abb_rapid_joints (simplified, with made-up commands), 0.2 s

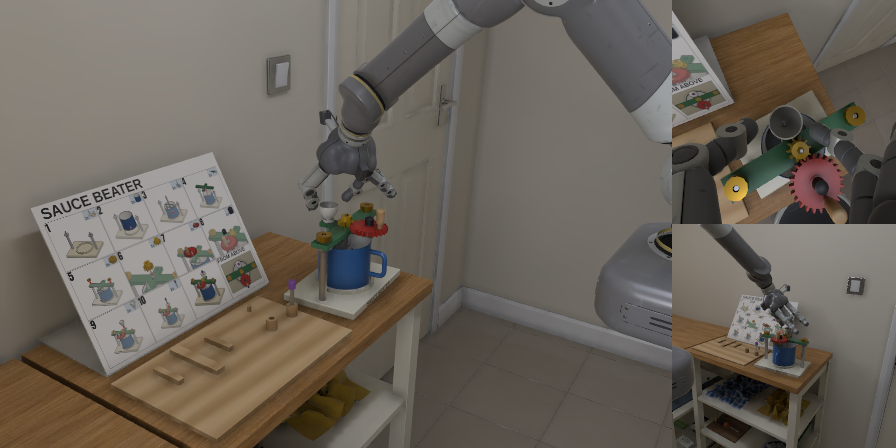R joints -43 39 -43 102 8 27 107, 722 28 203, 45 -25 -86, -40 -91 5, 56, tips 0 -41 176, 30 120 161, 0 39 178, -30 124 158. Torso joints 848. Camera -42 1059 669, 54 -75 -38, -80 -60 3
MoveAbsJ [-43.1,38.9,-43.2,102.5,7.6,26.5,106.6], v10, fine, tool0;
g_MoveTo 56.3;
Set_thumb [0.0,-40.8,175.8];
Set_index [30.3,120.4,160.8];
Set_middle [0.0,38.8,177.9];
Set_ring [-30.3,123.9,157.7];
Set_torso [847.6];

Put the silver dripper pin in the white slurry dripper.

MoveAbsJ [-52.3,39.5,-49.7,103.1,4.2,29.4,115.9], v300, fine, tool0;
g_MoveTo 47.4;
Set_thumb [0.0,-33.3,175.8];
Set_index [30.3,124.8,156.7];
Set_middle [0.0,31.3,177.9];
Set_ring [-30.3,124.4,156.8];
